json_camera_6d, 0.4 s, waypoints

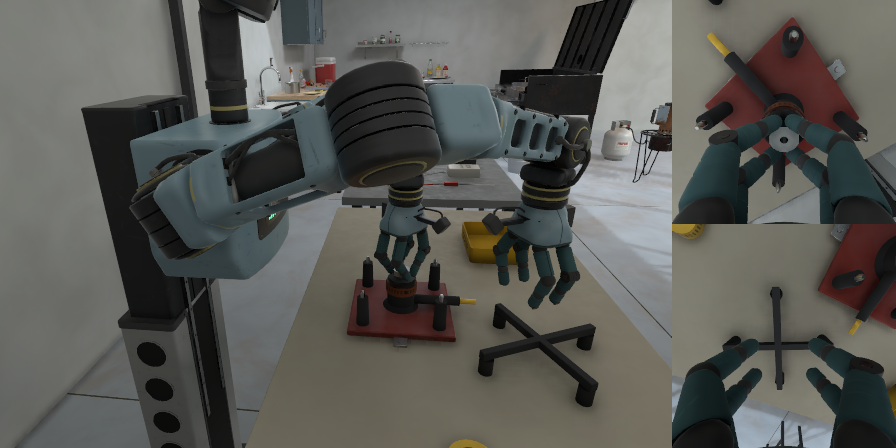R 293 94 651, 2 93 38, -29 -36 89, 51, tips 19 -33 131, 19 33 131, -19 33 131, -19 -33 131. L 123 85 806, 2 93 38, -75 26 -61, 2, tips 19 9 129, 19 -10 129, -19 -9 130, -19 9 129. Base. Camera 474, -2 -93 -38
{"right": {"position": [0.293, 0.094, 0.651], "rotation": [-0.958, 0.129, -0.257, -0.286, -0.357, 0.889], "gripper": 0.051, "thumb": [0.019, -0.033, 0.131], "index": [0.019, 0.033, 0.131], "middle": [-0.019, 0.033, 0.131], "ring": [-0.019, -0.033, 0.131]}, "left": {"position": [0.123, 0.085, 0.806], "rotation": [0.666, 0.274, -0.694, -0.746, 0.263, -0.612], "gripper": 0.002, "thumb": [0.019, 0.009, 0.129], "index": [0.019, -0.010, 0.129], "middle": [-0.019, -0.009, 0.130], "ring": [-0.019, 0.009, 0.129]}, "base": [0.000, 0.000, 0.000]}

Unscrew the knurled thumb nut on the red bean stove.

{"right": {"position": [0.293, 0.094, 0.651], "rotation": [-0.958, 0.129, -0.256, -0.286, -0.357, 0.889], "gripper": 0.051, "thumb": [0.019, -0.033, 0.131], "index": [0.019, 0.034, 0.131], "middle": [-0.019, 0.034, 0.131], "ring": [-0.019, -0.034, 0.131]}, "left": {"position": [0.124, 0.083, 0.805], "rotation": [0.993, -0.057, 0.100, 0.114, 0.374, -0.920], "gripper": 0.000, "thumb": [0.018, -0.001, 0.125], "index": [0.019, 0.004, 0.123], "middle": [-0.019, 0.006, 0.122], "ring": [-0.019, -0.005, 0.122]}, "base": [0.000, 0.000, 0.000]}
